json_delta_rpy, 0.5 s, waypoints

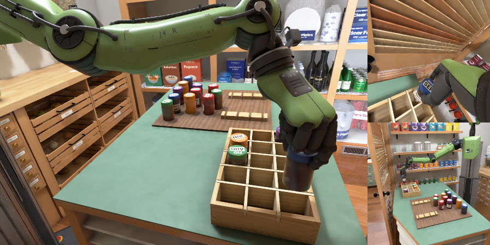R 504 -677 1063, 7 0 -100, -12 -99 -1, 23, tips 15 21 124, 15 73 125, 7 45 63, -10 43 56. Base. Camera 204 -860 1293, 40 79 -46, 87 -48 -8

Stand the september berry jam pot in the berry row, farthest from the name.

{"arm": {"position": {"x": -2.6, "y": -6.4, "z": -3.5}, "rotation": {"roll": -0.6, "pitch": 0.1, "yaw": 0.8}, "grip": 0.09, "thumb": {"thumb_x": 1.2, "thumb_y": 17.3, "thumb_z": -3.9}, "index": {"index_x": 2.2, "index_y": -17.9, "index_z": -4.0}, "middle": {"middle_x": 0.0, "middle_y": 0.0, "middle_z": -0.1}, "ring": {"ring_x": 0.0, "ring_y": 0.0, "ring_z": -0.1}}}
